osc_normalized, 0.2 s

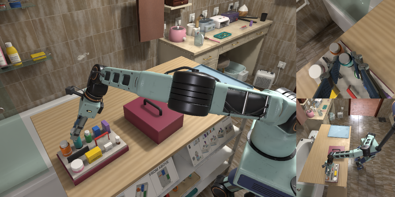R 687 291 126, 37 37 -85, 69 -72 -1, 31. Base. Camera 126 610 706, 44 -67 -60, -85 -53 -3

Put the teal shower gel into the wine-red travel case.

[0.000, 0.000, -0.026, 0.000, 0.000, 0.000, 0.67, 0.000, 0.000, 0.000]
